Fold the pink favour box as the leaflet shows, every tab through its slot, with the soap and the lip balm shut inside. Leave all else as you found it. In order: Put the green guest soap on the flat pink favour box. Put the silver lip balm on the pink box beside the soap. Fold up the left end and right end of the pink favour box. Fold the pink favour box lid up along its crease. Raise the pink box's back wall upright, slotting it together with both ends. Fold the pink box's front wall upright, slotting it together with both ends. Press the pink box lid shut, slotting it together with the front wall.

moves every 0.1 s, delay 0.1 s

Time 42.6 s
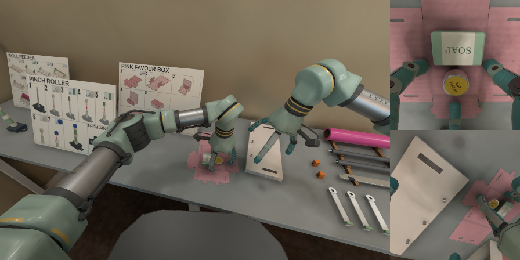C542 R561597334479598503403479514142t500418647i571541647m429541647e625556288 L525624340501600500463500593092t500558653i548473652m457475653e457572323 E503542

Lt500517495i516490495m477487493
Lt500510496m485491494
Lt500507497m487493494
Lm497498499
L494498500t500499500m503502501
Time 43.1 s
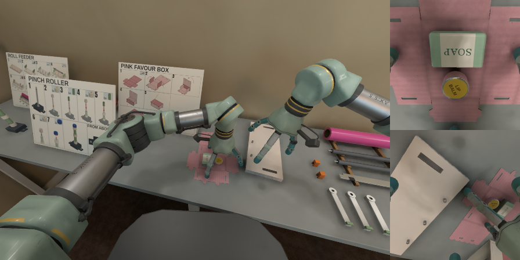C543 R561597334479598503403479514142t500418647i571541647m429541647e625556287 L525625339500600500463500593142t500584646i570459647m424456644e457572323 E503542

L483497502m505503502
L478498502
L481501502
L489504500
hold
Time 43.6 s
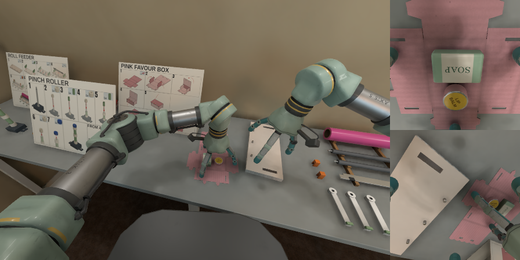C543 R561597334479598503403479514142t500418647i571541647m429541647e625556287 L520625340500600500463500593142t500582646i571459646m429459646e452572323 E503542

R491499491 L497502497
R472499475 L496501492
R455505461 L494501483t500499501
R448519455 L491501472
R455537460 L490501463m501499501
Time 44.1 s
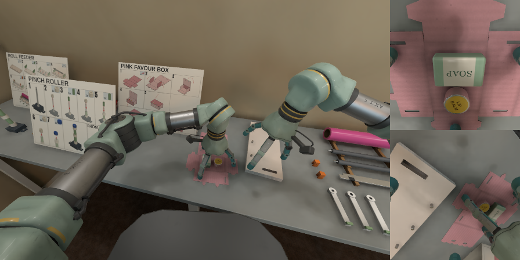C543 R553598327480598503403479514142t500418647i571541647m429541647e623557289 L518626338500600500463500593142t500583646i571459646m428459646e450573323 E503542

R470558473 L489501458
R484561485 L489501459i500500501
R493544493 L491501466t500498501
R497523497 L493501475
hold
